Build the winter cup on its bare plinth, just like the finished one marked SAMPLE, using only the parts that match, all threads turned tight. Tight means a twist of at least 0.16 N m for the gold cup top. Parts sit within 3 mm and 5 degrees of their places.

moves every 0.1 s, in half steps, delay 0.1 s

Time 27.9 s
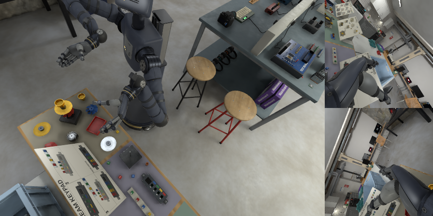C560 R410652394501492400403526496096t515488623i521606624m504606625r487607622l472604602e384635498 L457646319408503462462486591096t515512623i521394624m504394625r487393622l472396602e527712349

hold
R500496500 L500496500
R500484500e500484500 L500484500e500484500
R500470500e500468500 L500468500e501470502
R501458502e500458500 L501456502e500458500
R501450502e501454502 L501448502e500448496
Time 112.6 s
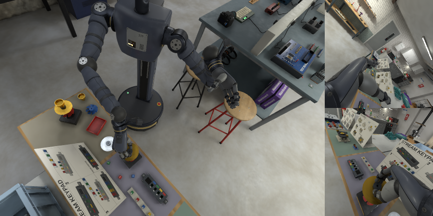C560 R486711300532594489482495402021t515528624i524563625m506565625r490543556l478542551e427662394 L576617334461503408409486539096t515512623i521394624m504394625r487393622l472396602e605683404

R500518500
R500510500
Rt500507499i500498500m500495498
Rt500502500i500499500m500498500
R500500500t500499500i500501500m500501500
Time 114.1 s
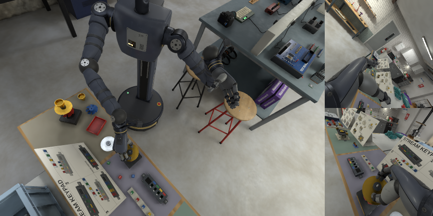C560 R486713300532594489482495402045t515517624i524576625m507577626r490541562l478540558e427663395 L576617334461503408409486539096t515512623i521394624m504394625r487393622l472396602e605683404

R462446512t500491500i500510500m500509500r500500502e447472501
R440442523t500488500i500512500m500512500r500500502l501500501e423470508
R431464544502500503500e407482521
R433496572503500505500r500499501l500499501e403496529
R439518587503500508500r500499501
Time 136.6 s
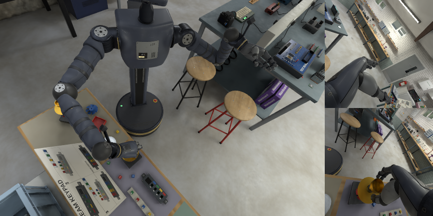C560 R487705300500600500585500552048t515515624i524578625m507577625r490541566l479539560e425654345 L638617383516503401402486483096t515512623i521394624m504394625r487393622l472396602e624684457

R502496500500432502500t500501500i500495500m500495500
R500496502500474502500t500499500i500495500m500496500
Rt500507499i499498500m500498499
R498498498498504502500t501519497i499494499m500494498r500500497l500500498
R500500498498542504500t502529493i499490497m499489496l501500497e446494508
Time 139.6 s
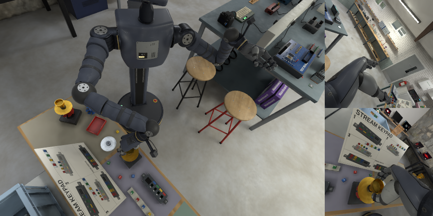C560 R487704300500600500406500465044t514516624i524575626m506575625r490543556l478542551e439644343 L638617383516503401402486483096t515512623i521394624m504394625r487393622l472396602e624684457

R500500500t500497500r500497503l500500503
Rt500499500i500503500r500499505l500499504
R500500500500476500500t500501500r500499503e486478501 Le500502500
R500500498500432500500r500500502l501498505e450460506
R498498500500400500500r500500502l501498503
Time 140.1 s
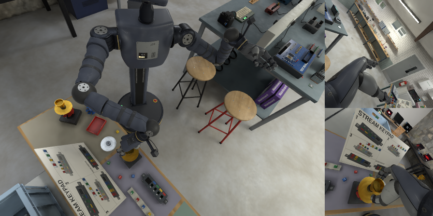C560 R487705299500600500413500452052t514513624i524580626m506580625r490541561l478540555e435639343 L638617383516503401402486483096t515512623i521394624m504394625r487393622l472396602e624684457

R498498502500392500500r500500502l501499503
R498500500502390498500r500500502
R500500500502390498500r500500502
R500500500500392498500r500500502l500500501
R500498500500396498500r500500502e425498533
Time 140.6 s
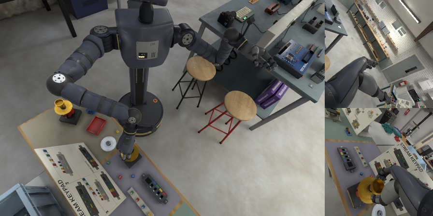C560 R487705300499600501496501400052t514514624i523580626m506580625r490541564l479539559e410638350 L638617383516503401402486483096t515512623i521394624m504394625r487393622l472396602e624684457

R500498500500404498500
R500498500500418498500
R500500498500428498500
R500500498500432498500e488502507
R500500498500434498500
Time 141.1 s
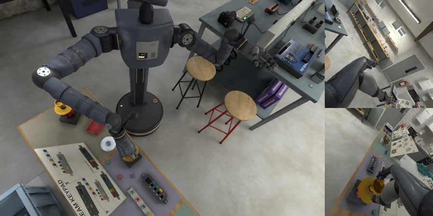C560 R487705300499600501570501429052t514514624i523580626m506580625r490541565l479539560e401638354 L638617383516503401402486483096t515512623i521394624m504394625r487393622l472396602e624684457

R500498498500434498500
R500500498500432500500e508554494 Le500500498
R500500500500424500500e520576491
R500502500500414500500e543572482
R500500500500406498500
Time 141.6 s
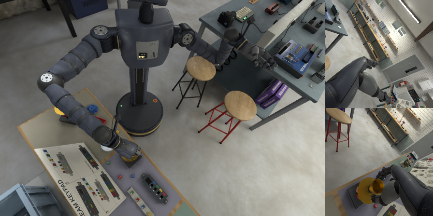C560 R487704300499600500599501488052t514514624i523580626m506580625r490541565l479539560e406652352 L638617383516503401402486483096t515512623i521394624m504394625r487393622l472396602e625684457

R500500500500398500500
R500500500500392500500t501505500i500495500m501495500
R502500500500390502500
R502498502500410502500t500505500i500495500m500495500
R500496502500454502500t500499500i500494500m500495500
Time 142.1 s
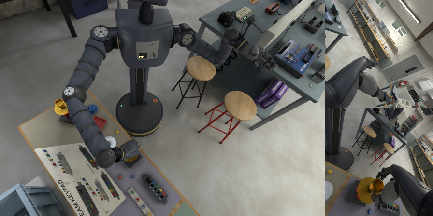C560 R487705300501600500566499575044t516517625i524576626m507576625r490541565l479539560e434654344 L638617383517503401402486483096t515512623i521394624m504394625r487393622l472396602e624684457

Rt499506499i500497499m500498499l500500499
Rt500516497i499494499m500495498r500500498l500500498
R498500498498520502500t502527494i499490498m499491497r500500497l501500497e476494501
R500500498498564502500t503529492i499488497m499489496
R500500500498598502500t503529492i499485496m499486496r500500497l501501497
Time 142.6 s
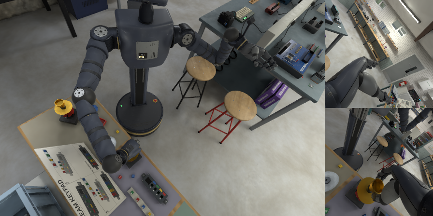C560 R487705300500600500566500575039t515519624i524573625m506572625r490541563l479539557e428654345 L638617383516503401402486483096t515512623i521394624m504394625r487393622l472396602e624684457

R500500500500608500500r500500497e383506535
R500498500500606498500t503529492l500500498
R500500500498598498500r500500497l500500498
R500500502498590500500e435474529
R500500502500582500500t504528492i498486497m500488496r500501497l500501498
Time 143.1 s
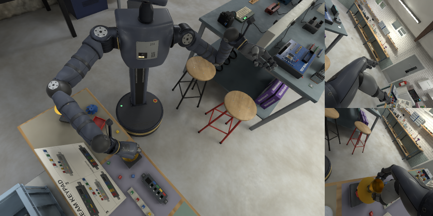C560 R487705300500600500599501488038t514519624i524572625m505571625r490541559l479540554e403652353 L638617383516503401402486483096t515512623i521394624m504394625r487393622l472396602e624684457

R500500500500576500500
R502500502498574500500t505527493i498487497l500501498
R502500502498576502500t504526493m500489496r499501499l500501499e496496502
R502500502500578502500t504525494m500489497l500501499
R502500500500580502500r499501499
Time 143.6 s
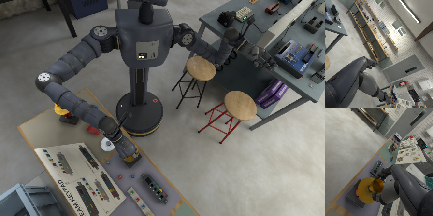C560 R487705300500600501566501425038t514519624i523572625m505572625r490542556l478541551e400649355 L638617383516503401402486483096t515512623i521394624m504394625r487393622l472396602e624684457

R502500500498590502500
R502500500498600502500e559504469
R502500500500606502500
R502500500500610502500e588504464
R502500500500612504500
